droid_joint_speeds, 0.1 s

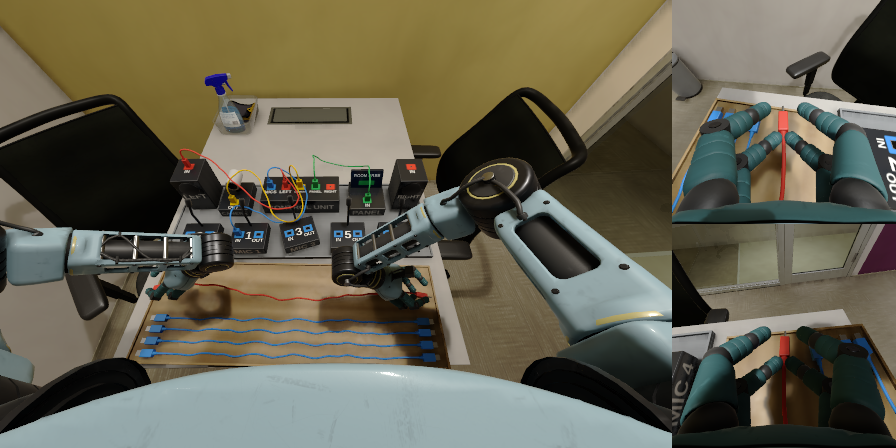R joints 79 6 -134 94 -94 104 104, 301 -208 85, -10 -84 -53, -99 12 0, 25, tips 19 -21 131, 19 21 131, -19 9 128, -19 -9 129. L joints 77 58 -125 113 48 -107 -101, 316 434 111, -11 82 -56, 99 14 1, 26, tips 19 21 131, 19 -21 131, -19 -9 130, -19 8 130. Torso joints 749. Base. Head 0 57. Camera 123 2 685, 54 0 -84, 0 -100 0

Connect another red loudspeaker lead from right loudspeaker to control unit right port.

[0.51, 0.63, 0.41, 0.49, 0.34, -0.08, 0.09, 0.77, 0.000, 0.000, 0.000, 0.000, 0.000, 0.000, 0.000, 0.000, 0.000, 0.000, 0.000, 0.000, 0.37, 0.20, 0.63, 0.12, 0.88, -0.19, -0.04, 0.76, 0.000, 0.000, 0.000, 0.000, 0.000, 0.000, 0.000, 0.000, 0.000, 0.000, 0.000, 0.000, 0.000, 0.000, 0.000, 0.00, 0.00, 0.00]
